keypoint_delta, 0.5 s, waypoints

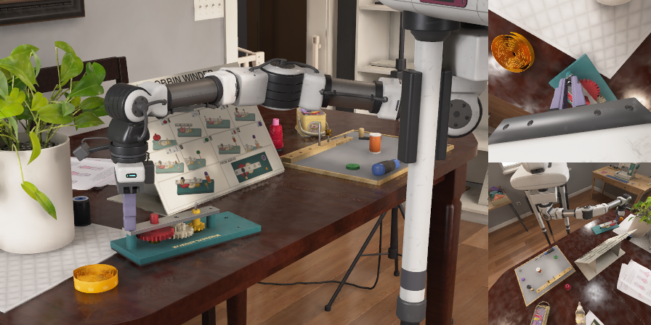R -216 513 1411, -4 100 0, -21 -1 98, 10. Base. Camera 583, 0 27 96, 100 1 0

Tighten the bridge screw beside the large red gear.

R500500500503500485497500515 B500500500
